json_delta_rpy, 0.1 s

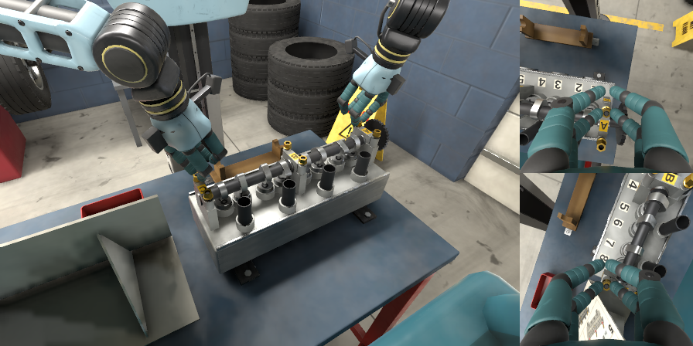R 417 -108 193, -11 27 -96, 93 38 0, 0, tips 19 -10 129, 19 6 129, -19 12 131, -19 -12 131. L 408 240 192, -29 -4 -96, -14 99 0, 4, tips 19 12 130, 19 -9 130, -19 -12 130, -19 13 131. Base. Camera 796 -202 509, -66 35 -66, 48 88 0

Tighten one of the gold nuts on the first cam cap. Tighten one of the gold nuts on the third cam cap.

{"right": {"position": {"x": 1.1, "y": 0.7, "z": 0.0}, "rotation": {"roll": 0.0, "pitch": 0.0, "yaw": -3.8}}, "left": {"position": {"x": -0.2, "y": 1.0, "z": 0.2}, "rotation": {"roll": 0.0, "pitch": 0.0, "yaw": -3.7}, "grip": 0.00, "thumb": {"thumb_x": 0.0, "thumb_y": -2.5, "thumb_z": -1.4}, "index": {"index_x": 0.0, "index_y": 3.8, "index_z": -2.2}, "middle": {"middle_x": 0.0, "middle_y": 4.2, "middle_z": -2.1}, "ring": {"ring_x": 0.0, "ring_y": -3.8, "ring_z": -2.2}}}
